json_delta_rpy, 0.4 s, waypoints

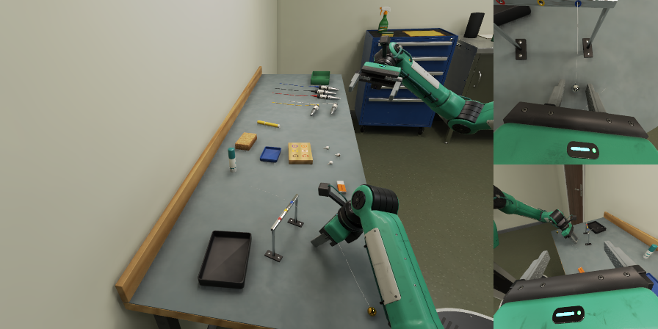R 601 -12 300, -25 92 -30, 95 29 11, 110. L 496 350 21, 54 3 -84, 6 -100 0, 42. Camera 194 848 608, 65 -55 -53, -67 -74 -5

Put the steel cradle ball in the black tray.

{"right": {"position": {"x": -0.1, "y": 0.1, "z": 0.0}, "rotation": {"roll": 0.1, "pitch": -0.1, "yaw": 0.0}}, "left": {"position": {"x": 1.6, "y": -0.1, "z": -5.1}}}
